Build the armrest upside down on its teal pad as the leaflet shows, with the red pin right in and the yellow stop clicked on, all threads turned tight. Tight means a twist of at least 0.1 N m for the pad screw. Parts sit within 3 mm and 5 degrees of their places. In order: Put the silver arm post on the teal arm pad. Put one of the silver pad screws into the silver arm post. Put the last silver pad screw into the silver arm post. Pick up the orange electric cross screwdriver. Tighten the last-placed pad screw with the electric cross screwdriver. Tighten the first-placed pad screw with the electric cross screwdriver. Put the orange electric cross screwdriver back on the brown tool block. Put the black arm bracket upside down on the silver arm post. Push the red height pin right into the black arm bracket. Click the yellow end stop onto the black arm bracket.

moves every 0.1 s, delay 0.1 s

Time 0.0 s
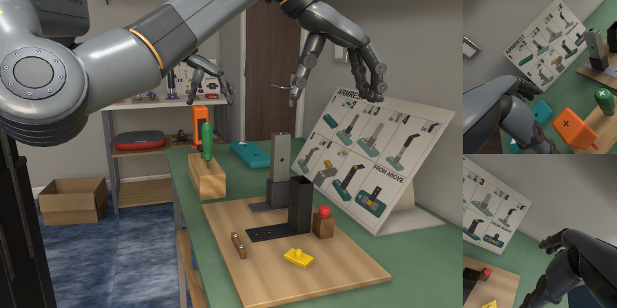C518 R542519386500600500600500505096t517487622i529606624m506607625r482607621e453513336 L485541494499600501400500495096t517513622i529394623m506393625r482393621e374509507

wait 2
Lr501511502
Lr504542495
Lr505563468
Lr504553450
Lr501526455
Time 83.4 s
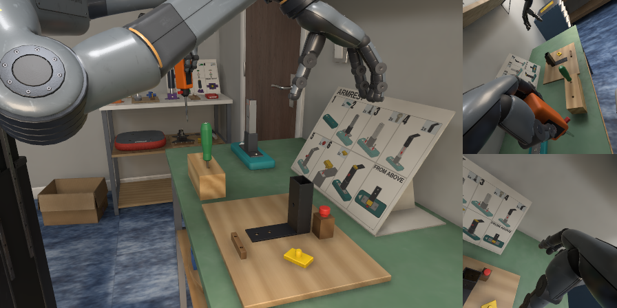C518 R542519386500600500600500505096t517487622i529606624m506607625r482607621e452513336 L462520521501600499436502576035t524479623i526426625m506429624r486457556e362476525

L513508455499519500500e522499516
L516509456500519500500e530496520
L518510457500519500500
L520510459500519500500
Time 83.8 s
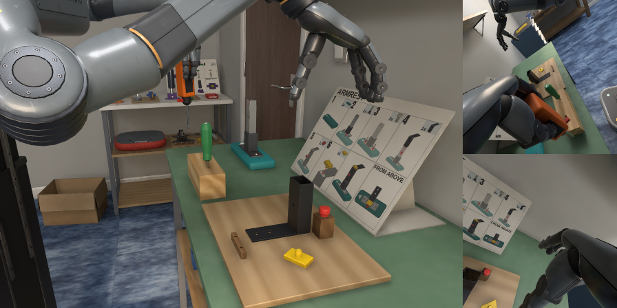C518 R542519386500600500600500505096t517487622i529606624m506607625r482607621e452513336 L467524501500600498460501592035t524479623i526426625m506429624r486457556e375474533

L519513463499517499500
L517514469499514499500
L511514480500509499500
L505511491500504499500
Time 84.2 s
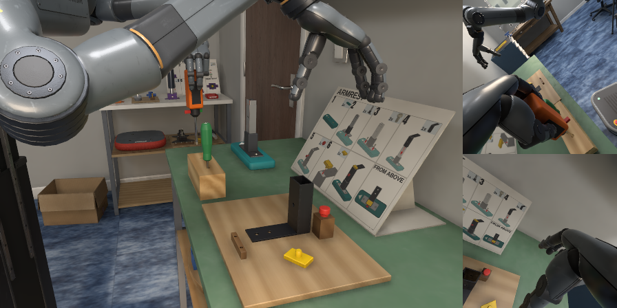C518 R542520386500600500600500505096t517487622i529606624m506607625r482607621e452513336 L475531487499600498483501598035t524479623i526426625m506429624r486457556e391474539

L501506497
hold
L499499500
hold
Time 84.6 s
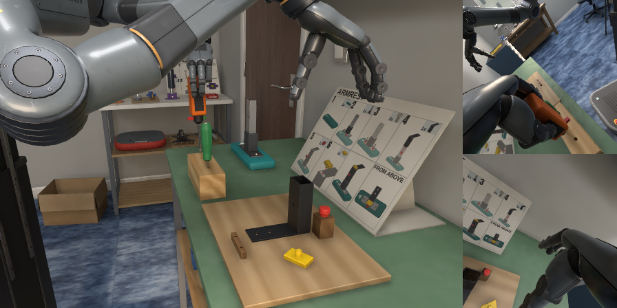C518 R542519386500600500600500505096t517487622i529606624m506607625r482607621e452513336 L475533486500600498484502599035t524479623i526426625m506429624r486457556e392475539

hold
L501501500
L501503501
L501504501
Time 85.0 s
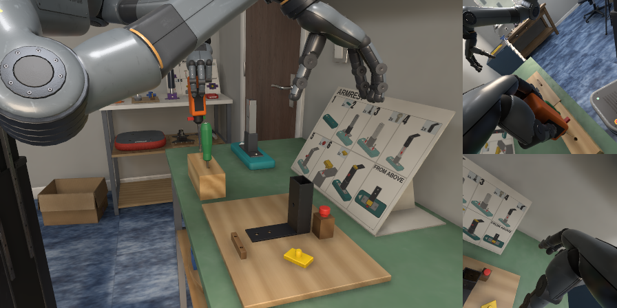C518 R542520386500600500600500505096t517487622i529606624m506607625r482607621e452513336 L476534486500600498484502599035t524479623i526426625m506429624r486457556e392475539

L501504501499500500500
L501503501
L501503501
L500504501
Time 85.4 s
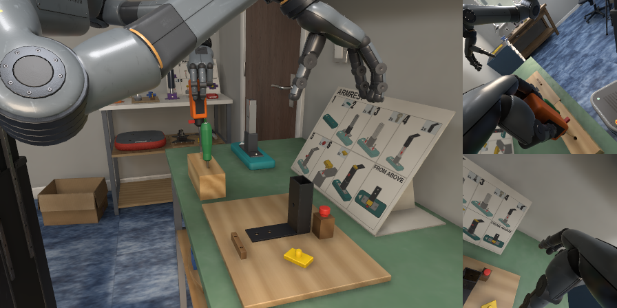C518 R542520386500600500600500505096t517487622i529606624m506607625r482607621e452513336 L476536487500600497484503599035t524479623i526426625m506429624r486457556e393476539

L500504500t501463486
L500504500
L500504500
L499504500
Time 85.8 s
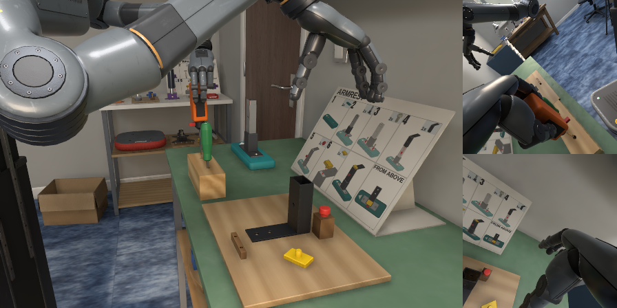C518 R542520386500600500600500505096t517487622i529606624m506607625r482607621e452513336 L476538487500600497484503599035t524479623i526426625m506429624r486457556e393477539

L500504500
L500504500
L500503499
hold
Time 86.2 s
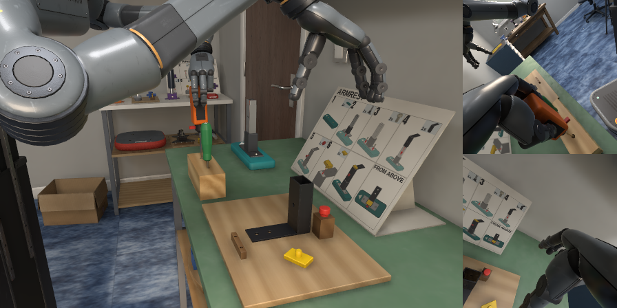C518 R542520386500600500600500505096t517487622i529606624m506607625r482607621e452513336 L476540487500600497484503599035t524479623i526426625m506429624r486457556e393478538

L500500500
hold
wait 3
L499498499
L499497498
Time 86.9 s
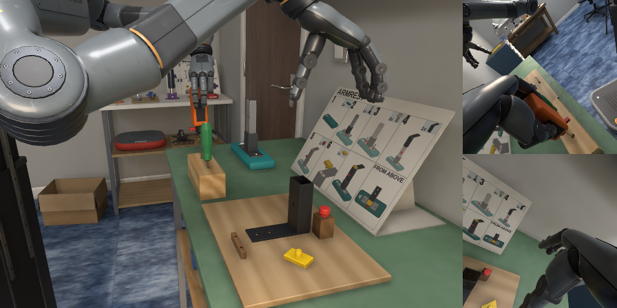C518 R542520386500600500600500505096t517487622i529606624m506607625r482607621e452513336 L476541487500600497484503599035t524479623i526426625m506429624r486457556e393478538

hold
hold
L500499500
hold
L500503500
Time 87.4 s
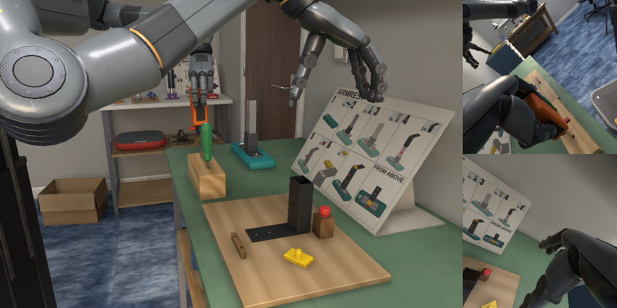C518 R542520386500600500600500505096t517487622i529606624m506607625r482607621e452513336 L476540487500600497484503599035t524479623i526426625m506429624r486457556e393478538

L500510499
L500518499
L499525500
L499525500
